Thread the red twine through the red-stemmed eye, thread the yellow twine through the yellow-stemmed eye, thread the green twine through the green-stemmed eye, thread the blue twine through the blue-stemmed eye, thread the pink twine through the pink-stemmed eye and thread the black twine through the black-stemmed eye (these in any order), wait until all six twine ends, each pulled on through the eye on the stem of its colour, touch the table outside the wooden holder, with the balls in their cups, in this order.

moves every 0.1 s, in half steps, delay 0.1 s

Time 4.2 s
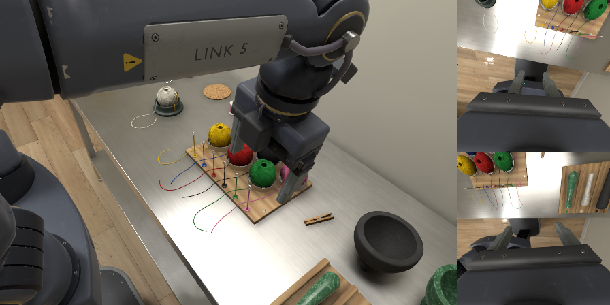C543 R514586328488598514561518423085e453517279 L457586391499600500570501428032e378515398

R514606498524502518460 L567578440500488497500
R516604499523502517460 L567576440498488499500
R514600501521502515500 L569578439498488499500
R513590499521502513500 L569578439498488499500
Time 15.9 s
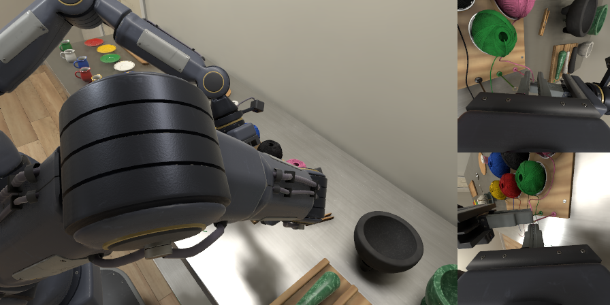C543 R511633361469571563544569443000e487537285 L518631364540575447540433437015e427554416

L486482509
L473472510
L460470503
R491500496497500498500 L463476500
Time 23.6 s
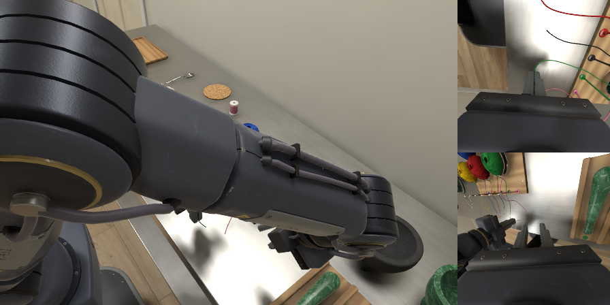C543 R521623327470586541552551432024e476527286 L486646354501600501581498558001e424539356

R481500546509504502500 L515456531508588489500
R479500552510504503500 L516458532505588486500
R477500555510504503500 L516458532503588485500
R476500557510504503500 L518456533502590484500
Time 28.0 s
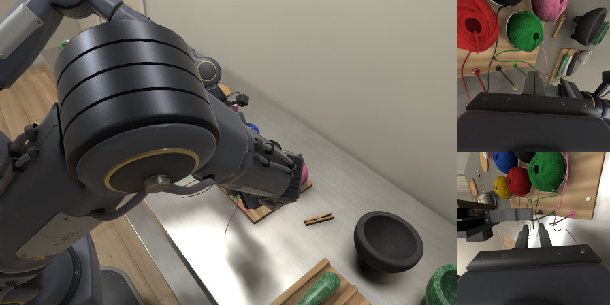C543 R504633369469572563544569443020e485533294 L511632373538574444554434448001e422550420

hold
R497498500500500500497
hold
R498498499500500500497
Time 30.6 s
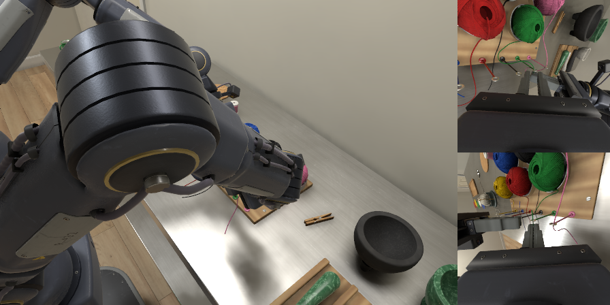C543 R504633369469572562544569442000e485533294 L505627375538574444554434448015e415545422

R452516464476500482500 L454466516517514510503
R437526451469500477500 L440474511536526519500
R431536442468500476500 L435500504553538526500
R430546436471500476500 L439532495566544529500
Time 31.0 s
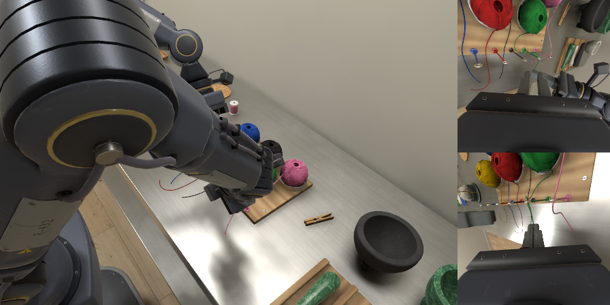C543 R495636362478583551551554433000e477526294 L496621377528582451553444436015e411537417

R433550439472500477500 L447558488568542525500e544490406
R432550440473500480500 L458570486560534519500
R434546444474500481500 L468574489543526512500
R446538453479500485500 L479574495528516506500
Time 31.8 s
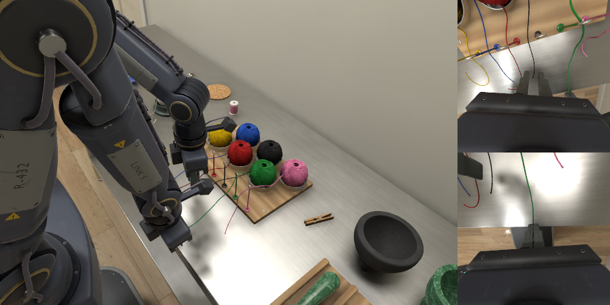C543 R474652343500597523560518422000e466520308 L483645375500600500529500404018e424538393

R484494491499500504500
R471492481500498507500 L498500499
R463490473500498510500
R467474471501498513500
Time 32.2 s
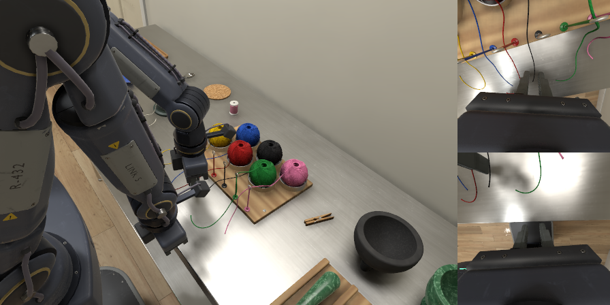C543 R471651340498598522560519422024e465519306 L483648375500600500529500404018e426539392

R483450475498498516500
R511432488501496518500
R539424501506496519500 L497498500
R567430517510498517500
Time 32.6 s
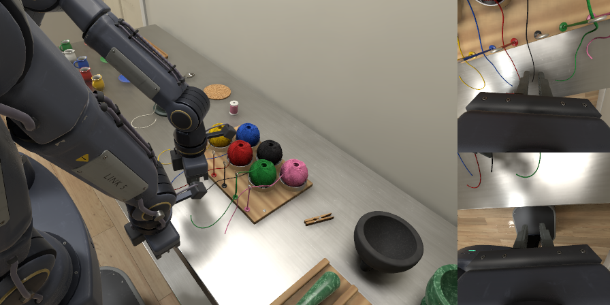C543 R468643336488597522559525423024e457516292 L483648375500600500529500404018e426539392

R585442530512500514500
R595452540515500513500
R595458540516500512500
R587460537515500511500
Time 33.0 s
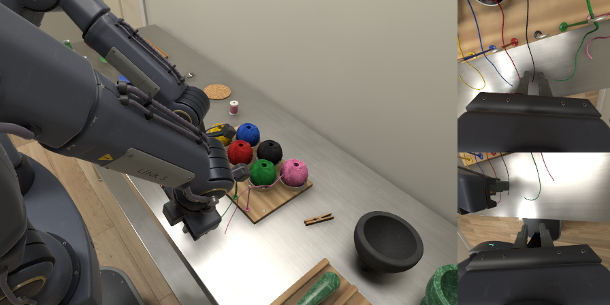C543 R484631341477593530556538426024e459517290 L483648375500600500529500404018e426539392

R580464534513500509500
R561472528510500507500
R539482518508500503500
R518488509
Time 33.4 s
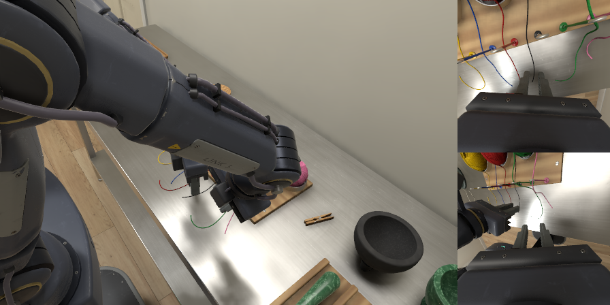C543 R501624347470588538553548430024e467520295 L483648375500600500529500404018e426539392

hold
R499498502500500500500
hold
hold
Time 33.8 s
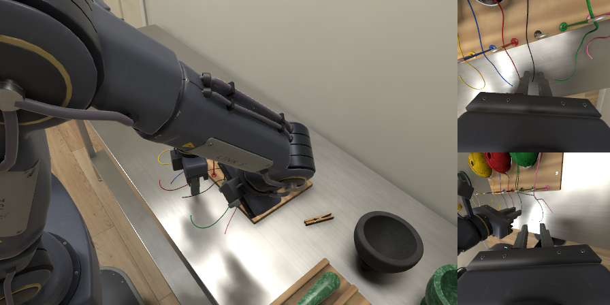C543 R503622348470587539553550431024e468521296 L483648375500600500529500404018e426539392

L497504500
L497514500
L497522500
L497524500
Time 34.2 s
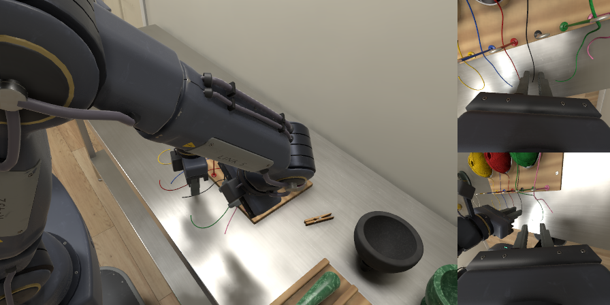C543 R503623348470587539553550431024e468521296 L483649375500600500529500404018e426540392

L497522500
L497516500500500500497
L500510500500500500496
hold
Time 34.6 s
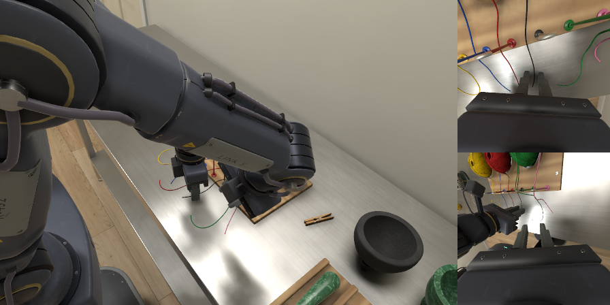C543 R503623348470587539553550431024e468521296 L483654375500600500529500404018e428542392

L498502499501500498497
hold
R498498499 L500502497500500500497
hold
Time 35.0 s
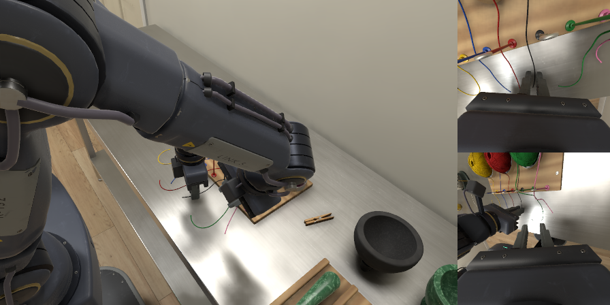C543 R503623348470587539553550431024e468521296 L483654375500600500529500404011e428542392

L497502500498500499497
hold
hold
hold
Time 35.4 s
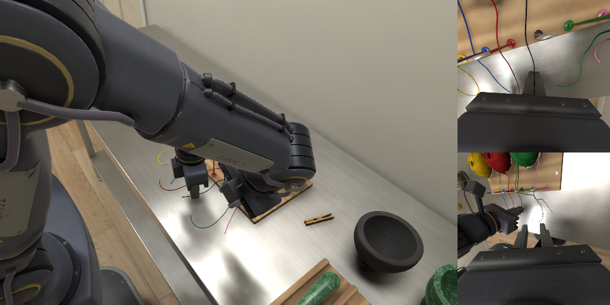C543 R503623348470587539553550431024e468521296 L483654375500600500529500404001e428542392

R498498503 L497494500
R497498508502502501500 L497482500500498500500
R495498514504502501500 L499456502497492500500
R495500521507502500500 L503428502492486497500
R493500530510504503500 L512406507483474493500
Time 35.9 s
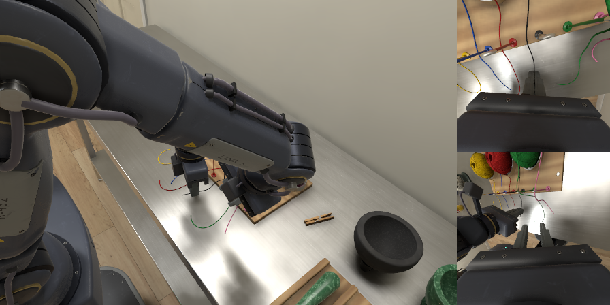C543 R503623350470586541552551431024e469521296 L483650375500600499532499405001e426540392

R493502540512504504500e513508517 L522394511469462487500
R493502547515506503500e514508518 L541404525459458482500
R494502555518506503500 L561426545452464474500
R493502554519506504500 L575456557453474473500
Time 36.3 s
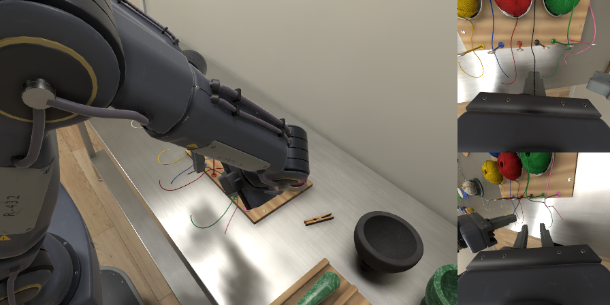C543 R502623357469582549549557434024e471522299 L488631377510598481551479417001e416533402

R493502550518506503500 L579480561456484472500
R492502541515504503500 L569504541463492473500
R494500532512504501500 L554522515469494478500
R495500524509502502500 L538528496477494483500
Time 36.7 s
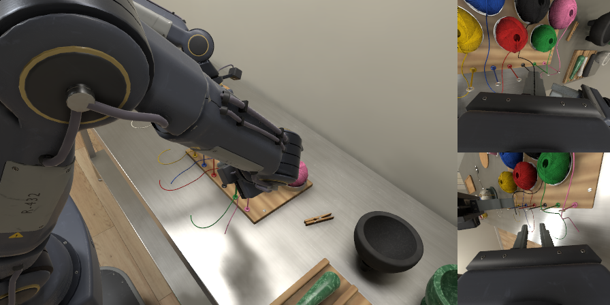C543 R501624367469575559545566440024e474524301 L504626388531584456554446436001e415542420

R497498515507502500500 L524524488484496488500
R498498506 L513514489492498491500
hold
R497498500
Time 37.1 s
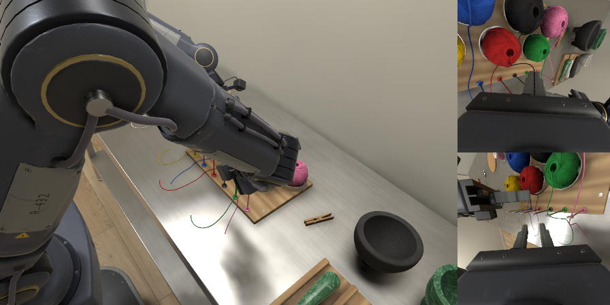C543 R501624371470571563544569443024e476525301 L510631387540575447551434445001e417551426

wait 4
L498500499
hold
hold
hold
R495504504 L492498497
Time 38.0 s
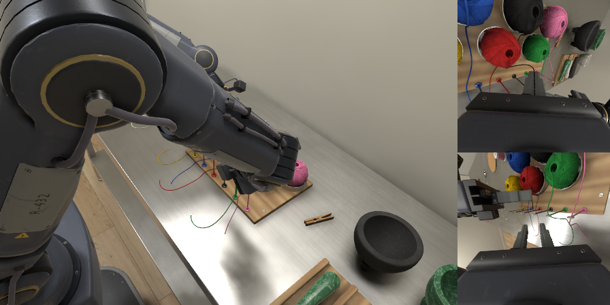C543 R501624371470571563544569443024e476525301 L510631386540574447550433445001e417551426

R492510507 L488500493
R489518515 L486498492
R487524521 L485498489
R485528524 L484498488
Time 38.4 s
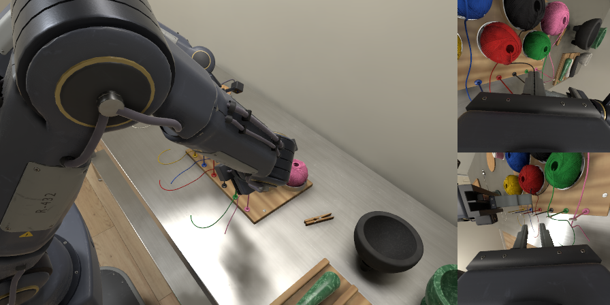C543 R500627373470571563544569443024e477526302 L509631385540574447550433445001e417551426

R485526524 L479500487
R489520519 L479500487
R493512512 L481500489
L487500491
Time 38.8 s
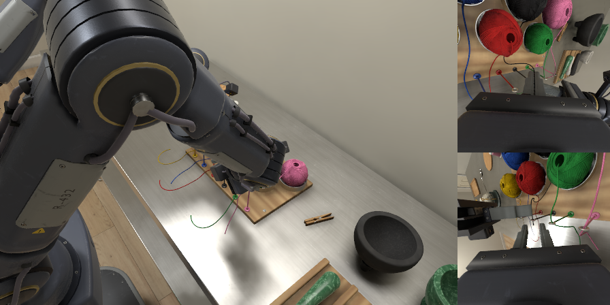C543 R498632378469571563544569443024e480529306 L505632383540574447550433445001e415549426

R497500500
L497498498
hold
R498498499500500500497
R498500499500500500496
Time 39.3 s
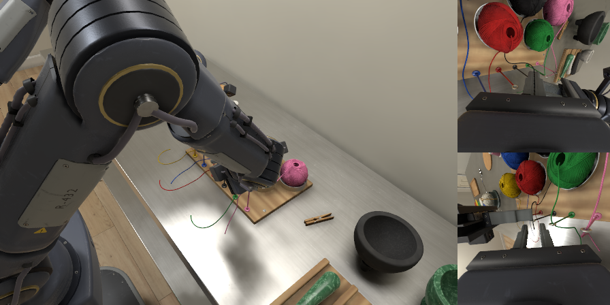C543 R498632378469571563544569443024e480529306 L504632382540574447550433445001e414548426

hold
hold
hold
R497498500500500500497
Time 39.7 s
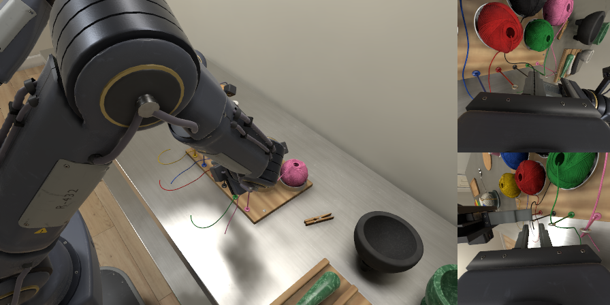C543 R498633378469571563544569443020e481529306 L504632382540574447550433445001e414548426

hold
R497498500500500500497
hold
R498498499500500500497
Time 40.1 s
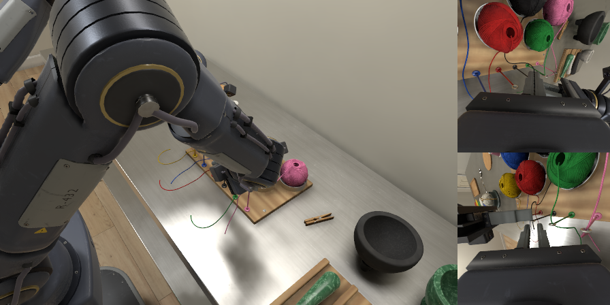C543 R498633378469571563544569443014e481529306 L504632382540574447550433445001e414548426

hold
R498498499500500500497
hold
R497498500500500500497
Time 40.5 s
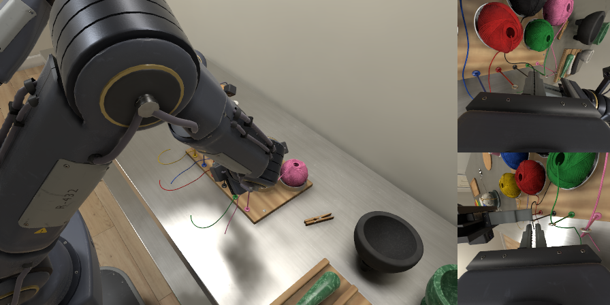C543 R498632378469571563543570443006e481529306 L504632382540574447550433445001e414548426

hold
hold
L497498500500500500514
hold
hold
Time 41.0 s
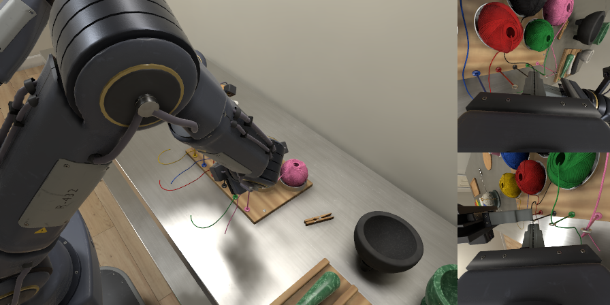C543 R498632378469571563543570443000e481529306 L504632382540574447551433445001e414548426

hold
L497498500
L491488506
L480478510
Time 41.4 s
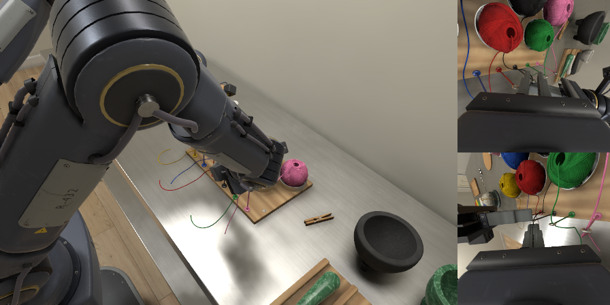C543 R498632378469571563543570443000e481529306 L504631382540575447551433445015e414548426

L467470508
R497500498500500497500 L460472500
R490502493496500495500 L467478498
R481504486490500493500 L480484500
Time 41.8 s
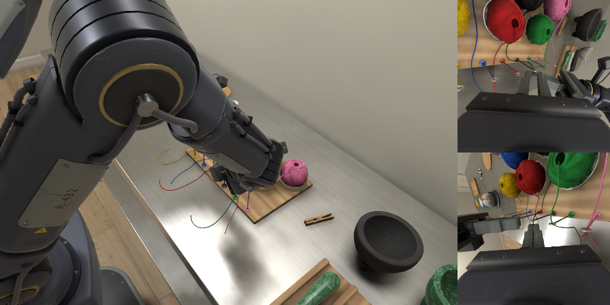C543 R497633378470572563544569442000e480529306 L498626383540574447551433445015e408543427

R465512474481500486500 L481482506500502500500
R450524463471500479500 L476476509502506501500
R446544455463500473500 L466474512506516505500
R450560453458500469500 L463474513512530507500
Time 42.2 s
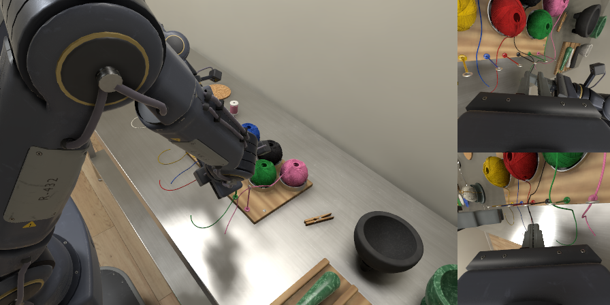C543 R490636372478583551551554433000e474525306 L494622385538575446549434443015e404540428

R459568458461500469500 L463480510518542509500
R468562466466500472500 L462488507520548510500
R477546473473500480500 L463498500523550509500
R485528484482498487524 L462508494524552508500
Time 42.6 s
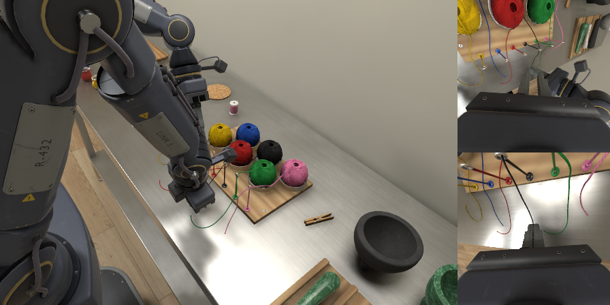C543 R482650364497596527559524423000e466522319 L486619387518583448533445423015e404538425

R493514490492500494500 L461516489526554505500
R496504495 L464520488526552502500
R490498493499500502500 L464522488526550499500
R481494486499498504500 L464522488525550496500e513498482
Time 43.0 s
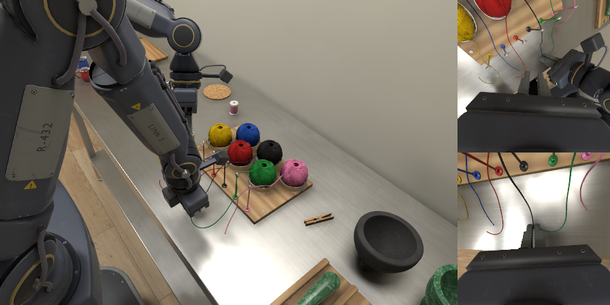C543 R481652363500598522559517421011e462523326 L479623385498592461502461408015e408538421

R469490477500498507500 L462522487525550496500
R463486470500498510500 L462524487525552493500
R467474471502498511500 L462522487524552491500
R477458473502498514500 L464524488524552488500
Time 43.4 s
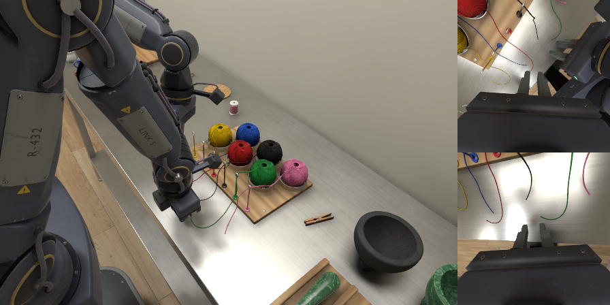C543 R475650358495597522560521422024e461521322 L472628383492598480467478408015e410536417

R499432482504496518500 L464528488522550487500
R520416493506496522500e477480436 L468532489518544486500
R548416513512498521500 L474536491513536489500
R565426533519500519500 L479540495509526492500
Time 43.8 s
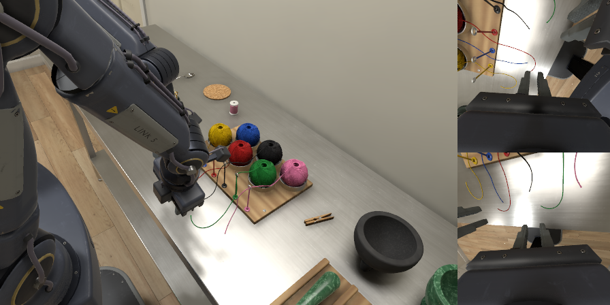C543 R475638355484596525558529424024e457516309 L466633381496600495440494421015e408533413

R570438539520500517500 L487546498506516495500
R558448535519498514500 L494546498
R541462525515500511500 L497544498501502498500
R525476516508500506500 L498538499
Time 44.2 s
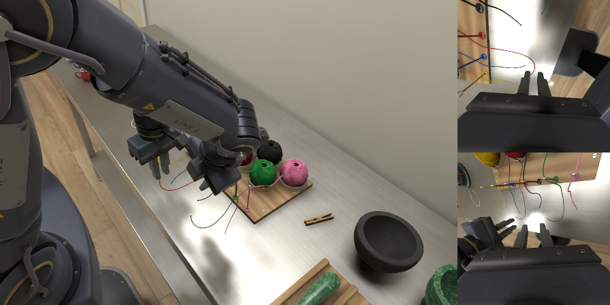C543 R489624362471588537554547430024e461518306 L463643380500600500430500429015e411534411

R510488507503500502500 L497526500
R500496503 L497516500
hold
hold
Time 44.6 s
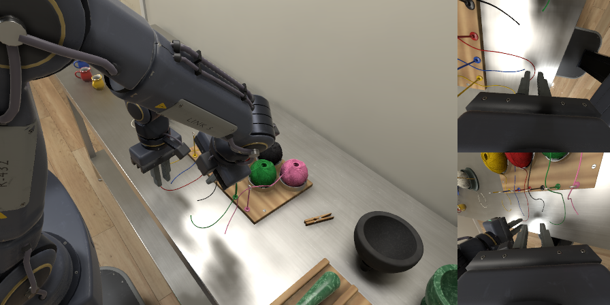C543 R492622363470587539553550431024e462518306 L463648380500600500429500429015e414536411

hold
L498506499500508500503
L498514499500516500500
L501522498500520500500
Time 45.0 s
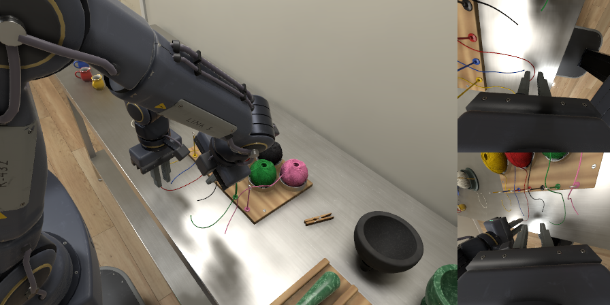C543 R492622363470587539553550431024e462518306 L463649380500600500427500432015e415537411

L501524498500520500500
L498520499500514500500
L497514500500506500497
L497508500
